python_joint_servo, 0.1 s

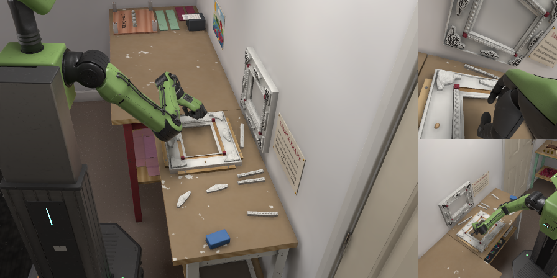R joints -2 43 104 -111 110, 364 -506 77, 7 -14 -99, -34 -93 11, 10, tips 18 29 106, 18 65 108, 7 44 74, -10 40 66. Torso joints 726. Base. Camera -1088 -513 1171, 77 -3 -64, -1 -100 3
arm.servo_j([-0.039, 0.750, 1.808, -1.933, 1.920])
arm.gripper.move(0.010)
arm.move_thumb(0.018, 0.029, 0.106)
arm.move_index(0.018, 0.065, 0.108)
arm.move_middle(0.007, 0.044, 0.074)
arm.move_ring(-0.010, 0.040, 0.066)
torso.move(0.726)
base.move(0.000, 0.000, 0.000)

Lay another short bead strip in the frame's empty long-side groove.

arm.servo_j([0.042, 0.747, 1.674, -1.933, 2.008])
arm.move_thumb(0.017, 0.030, 0.107)
arm.move_index(0.018, 0.064, 0.108)
arm.move_middle(0.007, 0.044, 0.073)
